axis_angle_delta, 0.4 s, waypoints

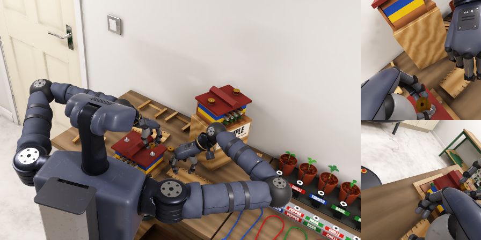R 379 -195 93, 0 0 -100, -19 98 0, 36, tips 15 21 124, 24 72 125, 6 72 125, -10 40 66, -22 39 60. L 426 -52 146, -9 -14 -99, -82 57 0, 19, tips 14 -29 124, 24 -62 125, 6 -64 126, -10 -43 56, -22 -42 51. Base. Camera -672 -394 1153, 78 17 -61, 26 -96 7

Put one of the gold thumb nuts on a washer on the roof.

right position: 0.0 0.0 0.0; gripper: 3.6; thumb: 0.0 0.0 0.0; index: 0.0 0.0 0.0; middle: 0.0 0.0 0.1; ring: 0.0 0.0 0.0; little: 0.0 0.1 0.0
left position: -0.1 -0.2 -3.1; rotation: 0.99 0.15 0.00 1.7; gripper: 0.4; thumb: 0.2 -1.4 -0.4; index: -0.1 0.6 -0.2; middle: 0.0 0.8 -0.3; ring: 0.0 0.0 0.0; little: 0.0 0.0 0.0
base: 0.0 0.0 0.0
